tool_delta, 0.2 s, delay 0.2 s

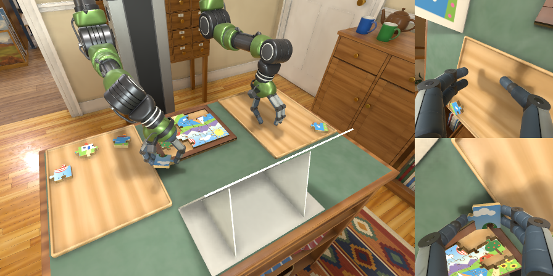R -121 533 483, 0 100 -1, -100 0 5, 55, tips 0 -36 145, 12 36 147, -12 36 147. L 229 517 662, 26 87 -43, -63 49 61, 56, tips 0 37 145, 12 -36 146, -12 -36 146. Base. Camera 585, 1 68 74, 100 -2 0

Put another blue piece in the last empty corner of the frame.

R474495501500500477485t500505499i500496499m500496499 L430459524485481402500t500499500i500500500m500499500 B500500500
